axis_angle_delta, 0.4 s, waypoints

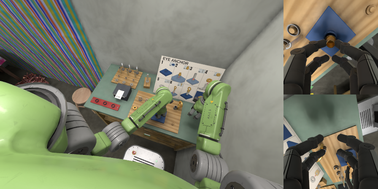R 450 -207 182, 0 0 -100, -94 35 0, 27, tips 18 -22 147, 18 22 147, -18 22 147, -18 -21 147. L 412 5 86, 0 0 -100, -76 -65 0, 13, tips 18 14 147, 18 -15 147, -18 -10 145, -18 10 145. Base. Camera 96 21 845, 48 16 -86, 32 -95 0

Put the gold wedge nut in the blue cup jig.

right position: 0.0 0.0 0.0; gripper: 2.7; thumb: 0.0 0.0 0.0; index: 0.0 0.0 0.0; middle: 0.0 0.0 0.0; ring: 0.0 0.0 0.0
left position: 0.1 -0.2 -0.6; rotation: 0.93 0.01 0.37 1.4; gripper: 0.0; thumb: 0.0 -0.2 -0.1; index: 0.0 0.3 -0.1; middle: 0.0 -0.1 0.1; ring: 0.0 0.1 0.1
base: 0.0 0.0 0.0
